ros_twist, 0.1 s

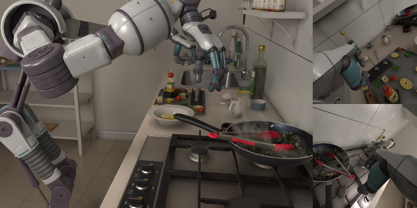R 627 -656 269, -3 -1 -100, 25 -97 1, 76, tips 21 10 153, 30 106 155, 5 106 155. L 750 70 172, 6 -10 -99, -87 48 -10, 6, tips 24 -39 133, 26 -78 135, 9 -54 93. Base. Camera 355 -1470 480, 14 94 -32, 99 -15 0

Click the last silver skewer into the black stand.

right_twist: {linear: {x: 0.000, y: 0.000, z: 0.000}, angular: {x: 0.00, y: 0.00, z: 0.00}}
right_gripper: {position: 0.076}
right_thumb: {thumb_x: 0.000, thumb_y: 0.000, thumb_z: 0.000}
right_index: {index_x: 0.000, index_y: 0.000, index_z: 0.000}
right_middle: {middle_x: 0.000, middle_y: 0.000, middle_z: 0.000}
left_twist: {linear: {x: -0.156, y: 0.181, z: -0.011}, angular: {x: 0.00, y: 0.00, z: 0.00}}
left_gripper: {position: 0.007}
left_thumb: {thumb_x: 0.000, thumb_y: 0.000, thumb_z: 0.000}
left_index: {index_x: 0.000, index_y: 0.000, index_z: 0.000}
left_middle: {middle_x: 0.000, middle_y: 0.000, middle_z: 0.000}
cmd_vel: {linear: {x: 0.000, y: 0.000}, angular: {z: 0.00}}
